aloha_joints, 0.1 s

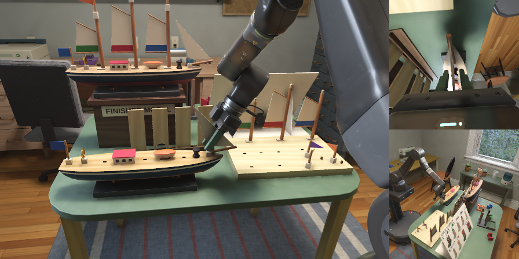R joints -6 52 77 39 53 75, 581 121 133, 3 50 -86, -100 6 0, 26. Torso joints 511. Base. Camera -97 303 524, 88 -18 -44, -19 -98 2
[-0.110, 0.911, 1.350, 0.680, 0.919, 1.313, 0.24, 0.511, 0.000, 0.000, 0.000]

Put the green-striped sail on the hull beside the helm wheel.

[-0.104, 0.851, 1.349, 0.618, 0.966, 1.375, 0.24, 0.511, 0.000, 0.000, 0.000]
